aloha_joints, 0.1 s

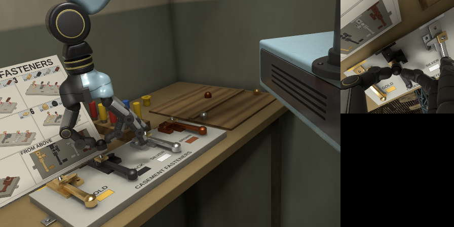R joints -29 58 50 107 -61 51 -171, 333 561 82, 1 -7 -100, 22 -97 7, 18, tips 0 -24 158, 30 108 170, 0 18 161, -30 94 176. Torso joints 621. Base. Camera -372 403 401, 94 -1 -35, -6 -99 -11
[-0.498, 1.004, 0.872, 1.871, -1.056, 0.893, -2.982, 0.12, 0.000, -0.024, 0.158, 0.030, 0.108, 0.170, 0.000, 0.018, 0.161, -0.030, 0.094, 0.176, 0.621, 0.000, 0.000, 0.000]

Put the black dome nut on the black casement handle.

[-0.508, 1.012, 0.873, 1.863, -1.064, 0.890, -2.993, 0.02, 0.000, -0.015, 0.154, 0.030, 0.109, 0.170, 0.000, 0.006, 0.154, -0.030, 0.094, 0.177, 0.621, 0.000, 0.000, 0.000]
